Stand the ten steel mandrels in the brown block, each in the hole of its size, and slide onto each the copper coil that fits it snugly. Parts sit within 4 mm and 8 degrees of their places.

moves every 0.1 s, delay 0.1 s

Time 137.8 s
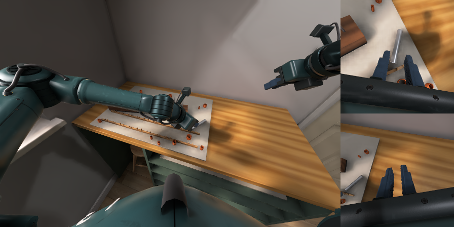C542 R591550339501576565600497502015e635530247 L529591334557571541558500419029e423534309 E501542

R505498499
hold
L499500500
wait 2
L505506504500501500500
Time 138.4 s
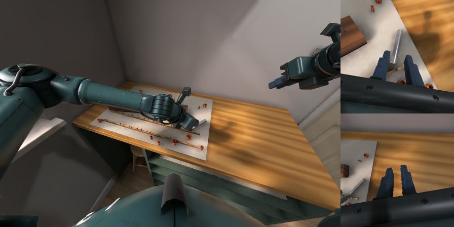C542 R592549339501576565600500498015e635530247 L528591334557571541558500419029e423534309 E501542

L510511508500502500500
L514516510e514505504
L515516510501501500500e516506504
Re500498500 L514515510501501500500e515509503
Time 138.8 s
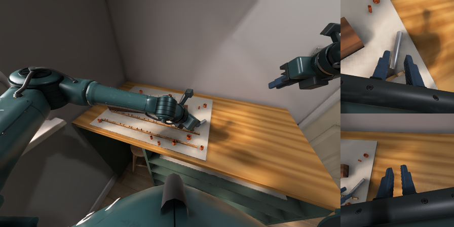C542 R592549339502576565600500498015e635530247 L532595336558571540557500418029e427536310 E501542

L511514508
L508513505
L504512503
L502507501
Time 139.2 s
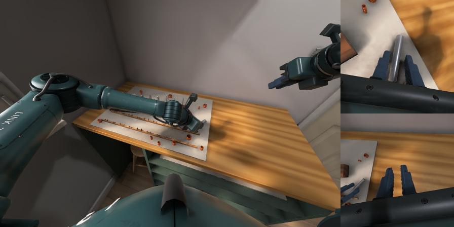C542 R592549339502576565600500498015e635530247 L537601340559571540556500417029e432541311 E501542

hold
hold
L500503501499500501471
hold
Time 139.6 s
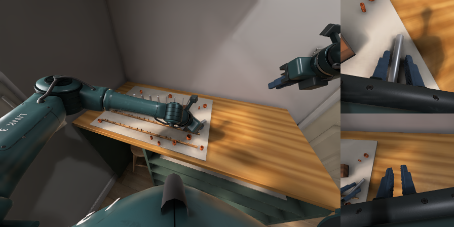C542 R592549339502576565600500498015e635530247 L538602340559570540556500417029e433542312 E501542

hold
L500503499500500500500
hold
hold
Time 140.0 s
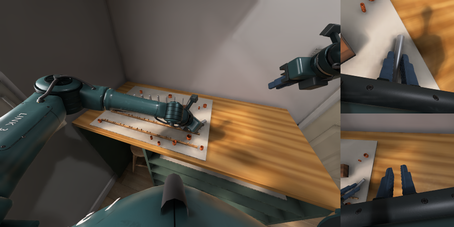C542 R592549339502576565600500498015e635530247 L537602340558571540556501417015e433541312 E501542

hold
hold
hold
L496492500501501501500
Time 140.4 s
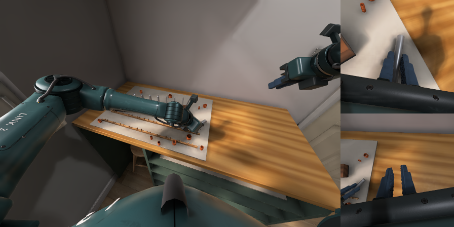C542 R592549339502576565600500498015e635530247 L537602340558571540556501417014e433541312 E501542

L491481499504504503500
L475472499513510509500e480466494
L459474498521516516500e471458489
L446479499526521522500e466457484
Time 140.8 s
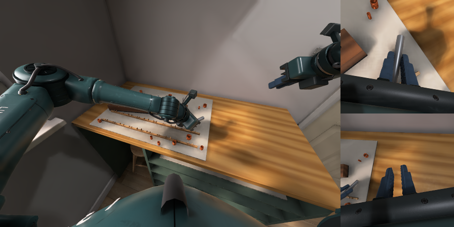C542 R592549339501576565600500498015e635530247 L528593340555571544544521412014e426529309 E501542

L441482500528524526500e466459480
L439486502527525528500e468460476
L439488504526525530500
L440489508525525532500e467476473
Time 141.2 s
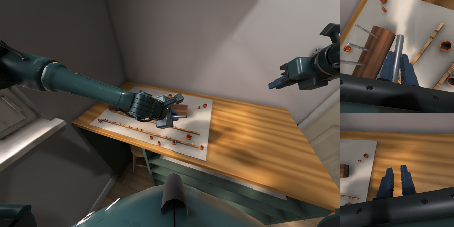C542 R592549339501576565600500498015e635530247 L503588340545571554497562422014e412514300 E501542

L440489512523525533500e463491473
L441490517521525534500e462501474
L442489521520525536500e465506475
L444489525518525537500e471510478
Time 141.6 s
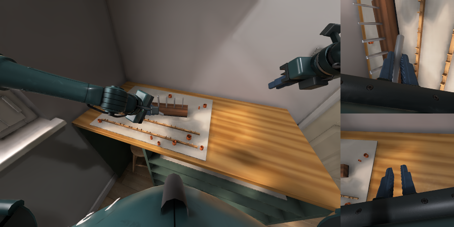C542 R592549339501576565600500498015e635530247 L482584346534571562447569450014e400512291 E501542

L446489529516525538500e475512481
L448489533514525538500e479514485
L451491535511524537500e484516490
L457495534508522534500e490517496
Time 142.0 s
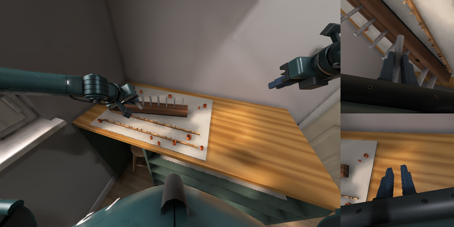C542 R592549339501576565600500498015e635530247 L458579360518571568405530493014e388518282 E501542

L465497532506518528500
L478501526504512519500
L489503520503507511500
L497503511501503505500
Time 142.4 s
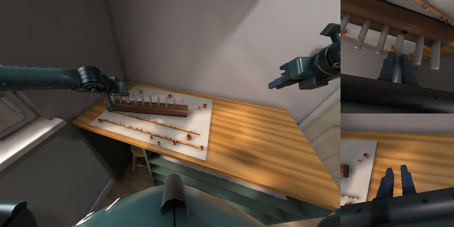C542 R592549339502576565600500498015e635530247 L447580372510571570401501513014e388520284 E501542

hold
hold
hold
hold
L499506499
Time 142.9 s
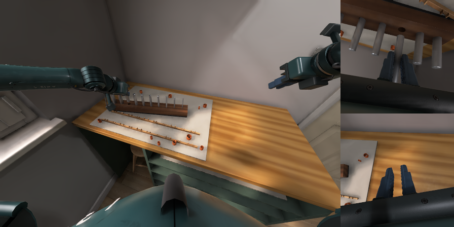C542 R592549339502576565600500498015e635530247 L447580373510571570401500514014e389520284 E501542

L499511498
L499512499
L500506501
L501503503
